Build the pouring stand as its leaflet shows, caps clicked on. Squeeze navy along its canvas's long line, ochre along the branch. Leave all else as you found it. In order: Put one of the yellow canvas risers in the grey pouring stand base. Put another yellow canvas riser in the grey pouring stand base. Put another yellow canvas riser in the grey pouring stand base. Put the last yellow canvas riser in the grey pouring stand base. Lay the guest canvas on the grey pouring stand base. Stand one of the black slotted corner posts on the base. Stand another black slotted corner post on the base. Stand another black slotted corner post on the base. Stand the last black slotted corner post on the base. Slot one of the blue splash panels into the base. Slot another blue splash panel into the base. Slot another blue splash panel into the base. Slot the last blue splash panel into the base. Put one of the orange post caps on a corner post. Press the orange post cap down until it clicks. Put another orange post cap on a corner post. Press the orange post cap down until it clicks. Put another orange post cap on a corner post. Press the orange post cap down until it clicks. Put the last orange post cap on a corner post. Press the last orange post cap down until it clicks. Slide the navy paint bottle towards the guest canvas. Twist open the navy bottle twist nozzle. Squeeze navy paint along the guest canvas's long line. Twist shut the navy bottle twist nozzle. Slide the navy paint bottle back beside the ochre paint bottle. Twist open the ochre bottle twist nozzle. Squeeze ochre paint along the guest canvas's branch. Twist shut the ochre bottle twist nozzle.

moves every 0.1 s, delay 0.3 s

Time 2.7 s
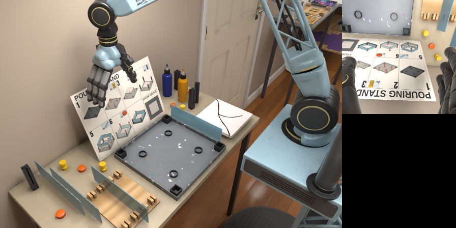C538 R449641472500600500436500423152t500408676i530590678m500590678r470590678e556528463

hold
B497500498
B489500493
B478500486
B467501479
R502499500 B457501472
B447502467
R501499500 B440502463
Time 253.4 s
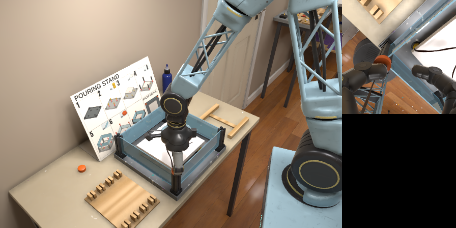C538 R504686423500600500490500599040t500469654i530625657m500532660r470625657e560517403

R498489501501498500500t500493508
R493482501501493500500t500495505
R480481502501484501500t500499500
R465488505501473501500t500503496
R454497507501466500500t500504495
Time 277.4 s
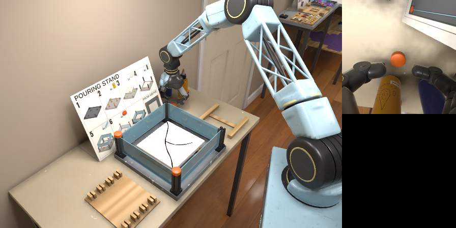C538 R502713551503600506413500549042t500466658i530622659m500532660r470622659e560569480

R500506500
hold
Ri500503497
Rt500503500m500498500r500503497
Rt500506500m500495500
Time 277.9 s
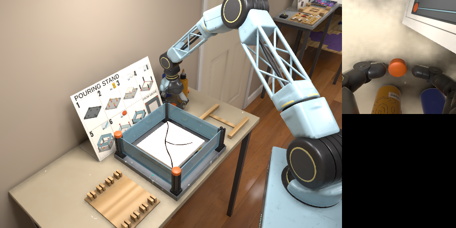C538 R502720551503600506413500549042t500466658i530622659m500532660r470622659e558574483

hold
Rt500504500m500495500r500503497
Rt500503500m500495500
hold
Rt500499500m500500501
Rt500499499i500502498m500498499r500503497
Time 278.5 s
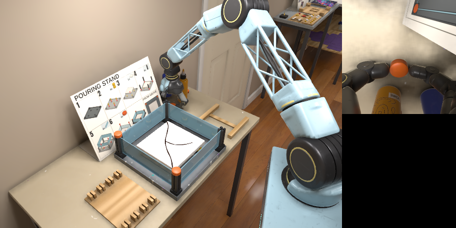C538 R502720551503600506413500549031t500472658i530622659m500526660r470621660e558574483

Rt500500499i500498502m500497499r500499501
Rt500502499i500496504m500496499r500497503
Rt500503499i500494505r500496503
R501500500i500494505r500496503
Ri500494505m500497499r500496503
R501500500m500496499r500495503
R500496500i500494504
R500492500500500499500r500495503e503497499
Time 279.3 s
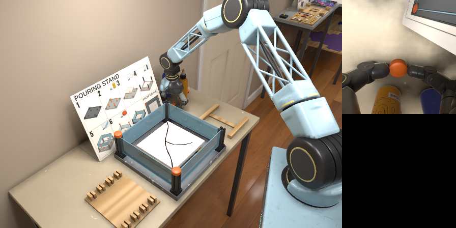C538 R502720551503600506413499549028t500472657i530620661m500524660r470616664e558573482

R500488500r500494504
R501483500i500494504m500496498r500494504
R500470499i500493505
R500457499
R500443500
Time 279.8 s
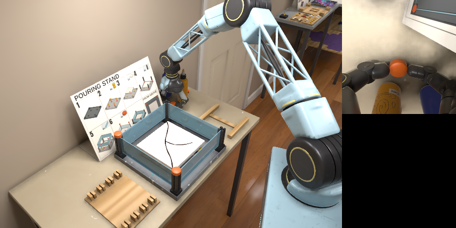C538 R503716551503600506413500549028t500472658i530613666m500523660r470608669e560571481

R500435500
R499431500
R500430500e513472481
R500430500e513475482
R501430501e511477482
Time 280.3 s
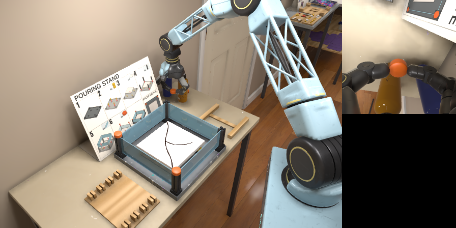C538 R502694551503600507413499549028t500472658i530607671m500523660r470606671e564559475

R500430500e508480482
R501431499e507481482
R505437494499498499500e509481481
R509446485499495499500
R518465469499489500500
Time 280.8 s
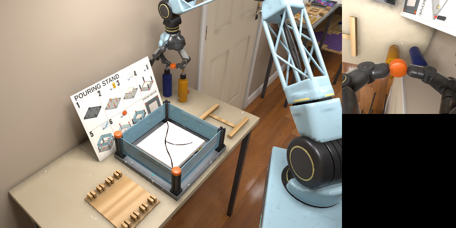C538 R502655551503600507413499549028t500472658i530606671m500523660r470605671e570544462

R527482455500485500500
R534496446500483500500
R535504442499485499500
R535512441499488499500
R535515442499491500500
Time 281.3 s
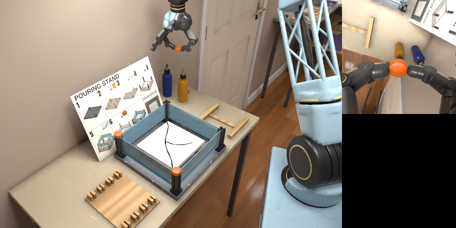C538 R509636540502600507407500536028t500472658i530606671m500523660r470605671e578532450

R535516442499492500500
R536517443499493500500
R536518443499493499500
R536517443499493499500
R534517443499493499500
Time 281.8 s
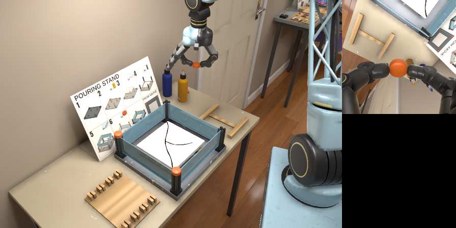C538 R527641510501600508401500516028t500472658i530606671m500523660r470605671e589517424

R533518446499493500500
R527521457499494500500
R520524469499496500500
R512527482
R506529490499499499500
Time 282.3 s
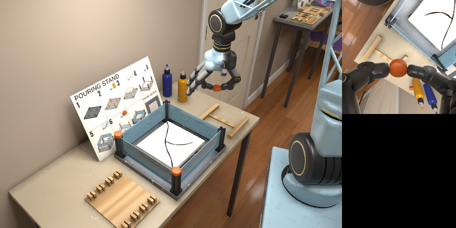C538 R545650481500600508400500503028t500472658i530606671m500523660r470605671e593511397

R502530496
R501530499
R501530500e502506534
R500530500
R500530500
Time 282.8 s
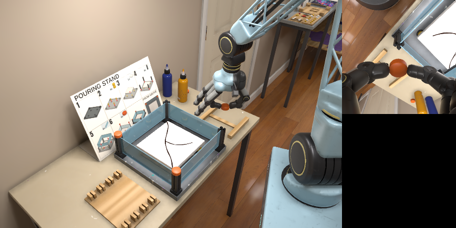C538 R551665471501600507400501499028t500472658i530606671m500523660r470605671e593511402

R500529500
R500526499
R500520500
R500511500
hold
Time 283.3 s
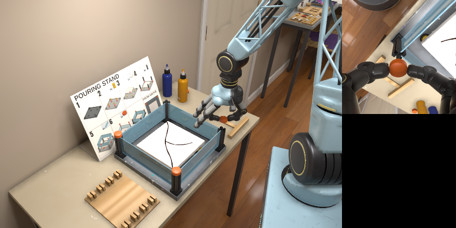C538 R551679471501600507400501499028t500472658i530606671m500523660r470605671e592515416

R500500500
hold
hold
R500501500
R499503500500500501500
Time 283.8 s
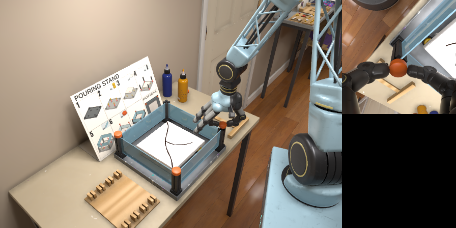C538 R551685471500600507400500499028t500472658i530606671m500523660r470605671e591517422

R499505501
R500506501
R500505500
R500505500
R500505500
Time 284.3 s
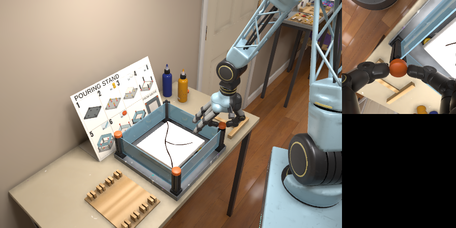C538 R551686472500600507400500499028t500472658i530606671m500523660r470605671e590517424

R500505500
hold
R500500500
hold
R500500500
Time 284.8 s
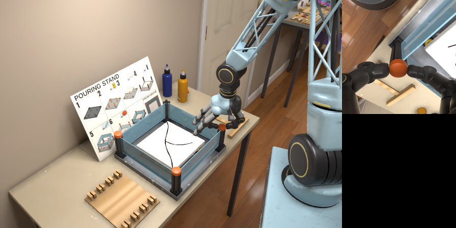C538 R551689472499600507400500498027t500472657i530606671m500523659r470605671e589518426

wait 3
Rt500501500m500497499
Rm500499500
Rt500499500m500501500
hold
Rt500499500m500501500
Rt500498500m500501500
Rt500496500m500503500
Rt500493501i500506496m500507500r500506496
Rt500495500i500512492r500512492
Rt500498500i500513490r500515490
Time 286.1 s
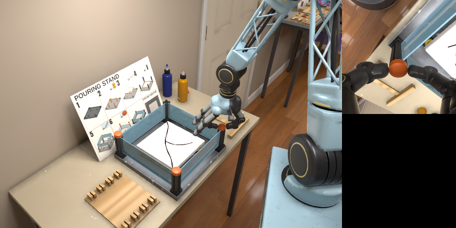C538 R551688472499600507400500499031t500470657i530606671m500525660r470605671e589518426

Ri500511491r500512491
Ri500507494r500507494
R500498500i500505496r500504496
R497489499
R492481499i500501499r500504496
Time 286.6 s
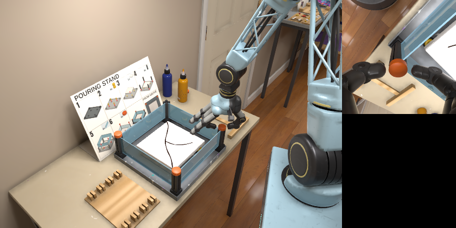C538 R551689472499600507400500499042t500466657i530619661m500531660r470621661e589518426

R483486499
R477498499
R482505500i500503497
R493505500
R500505499
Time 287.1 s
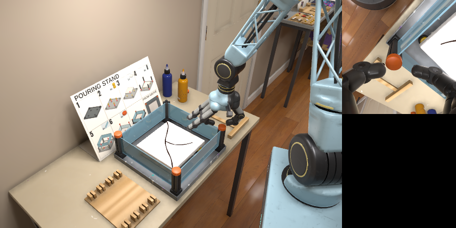C538 R548683471499600508400500499042t500466657i530623659m500532660r470621661e590516421

R500506500
R499507500t500500501
R500508500
R500509500t500499503
R500509500t500499504
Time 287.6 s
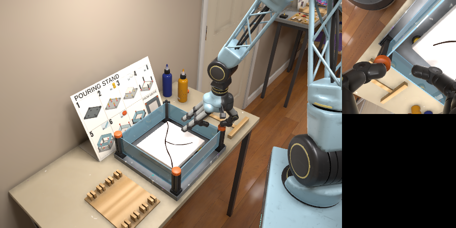C538 R543685471500600507400500499042t500467656i530622659m500532660r470621660e587518424

R499508500t500498505
Rt500497506
hold
Rt500496507
R499507500t500496507
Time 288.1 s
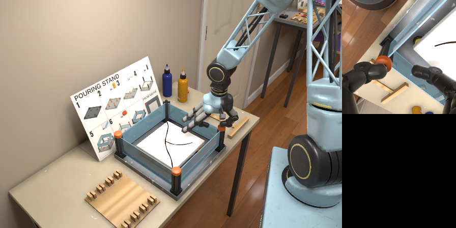C538 R544686471501600507400502499040t500468655i530622659m500532660r470621660e586518425

R500500500t500496507
R500492500499500501500t500496507
R501480500t500496506
R501470501500501500500t500498502
R499469507501507500500t500502497
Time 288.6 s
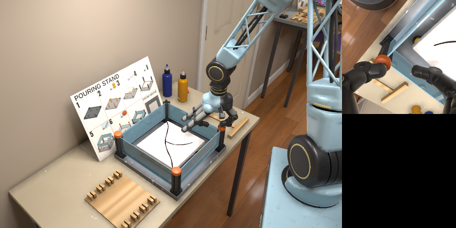C538 R543684471502600507400502499043t500465660i530622659m500532660r470621660e587518423

R496476516500514500500t500503495
R493486531500525500500
R493492541500535500500
R491495546500540500500
R490495547501540500500e489512531
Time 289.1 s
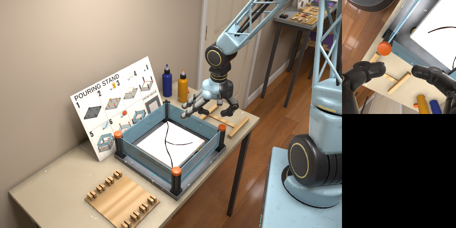C538 R543672476503600507401502512043t500466659i530622659m500532660r470621660e589514414

R491495546501539499500e488513530
R491495546501539499500e487513528
R491496546502540500500
R491496547502540500500
R491496546501539500500
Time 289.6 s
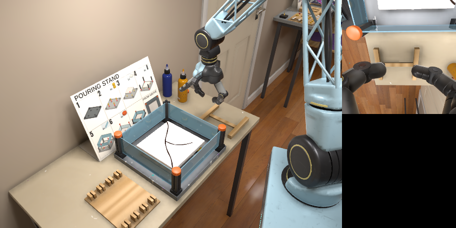C538 R538669501508600503437502578042t500466658i530622659m500532660r470621660e583521431

R490497546501539500500
R491498546502539500500
R491497546502540500500
R491498546501540500500e483522528
R491499546501539500500e484524529
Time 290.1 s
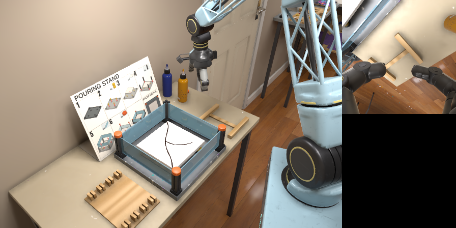C538 R534668523509600499497501600042t500466658i530622659m500532660r470621660e576528442

R492500547501539500500e484526528
R491499546502539500500e482528526
R491499546502540499500e482530526
R491500546502540500500
R492501546501539500500
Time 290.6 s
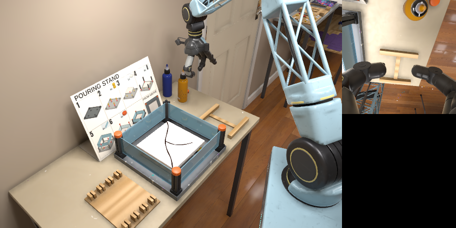C538 R529667546507600494563500577042t500466658i530622659m500532660r470621660e566540457

R492501546501539500500
R491504546502539500500
R492508543502537500500
R494516533501529500500
R496523523501519500500
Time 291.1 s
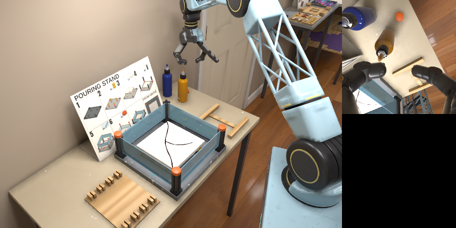C538 R525667570504600491599498517042t500466658i530622659m500532660r470621660e557558471

R498528512501510501500
R499529505501505501500
R500530501
R500531500
R500531500
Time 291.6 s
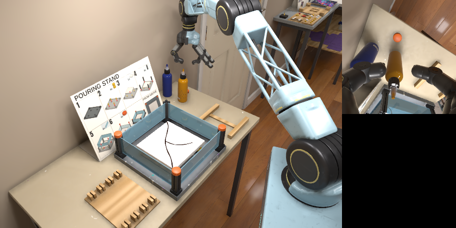C538 R522677583500600492598498478042t500466658i530622659m500532660r470621660e553575481

R501531500
R500530500
R500530499
R500530499
R500530500e501513506
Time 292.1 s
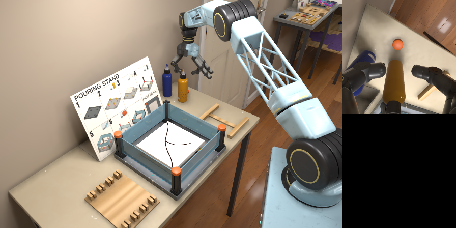C538 R522694583500600492597498477042t500466658i530622659m500532660r470621660e551583485

R500526500
R500520500
R500511499
R500504499
hold
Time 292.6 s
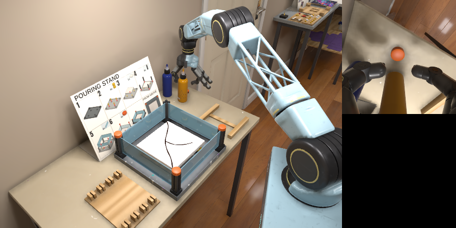C538 R522708583500600492597498477042t500466658i530622659m500532660r470621660e551590488

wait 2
R500500500
R500504500
R500513501501500500500
R500520502
R500522501
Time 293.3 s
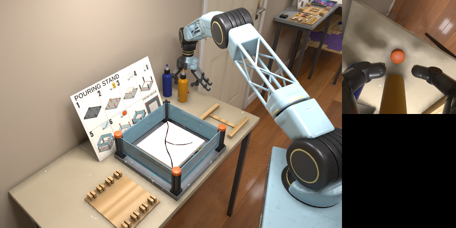C538 R522709583500600492597498477042t500466658i530622659m500532660r470621660e551591488

R500519500
R500515499
R500508500
hold
hold
